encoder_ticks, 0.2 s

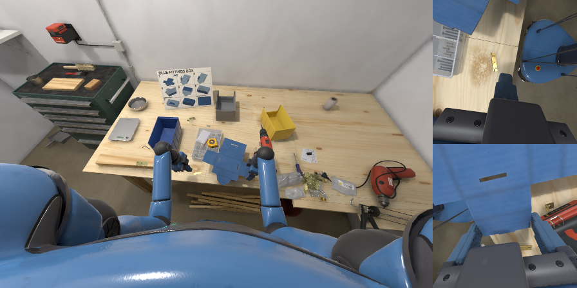R joints -6 2 102 6 -101 -69, 454 -156 894, 4 11 -99, 97 -25 2, 86. L joints 11 -2 109 24 -110 -93, 416 195 924, 0 -39 -92, -100 -1 0, 0. Torso joints 771. Base. Camera 101 7 1684, 55 6 -83, 10 -99 0
1983,2070,3213,2115,897,1266,86,2175,2030,3285,2321,796,989,0,771,0,0,2048

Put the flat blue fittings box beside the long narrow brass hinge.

2004,2059,3207,2108,900,1166,74,2175,2030,3285,2321,796,989,0,771,0,0,2048
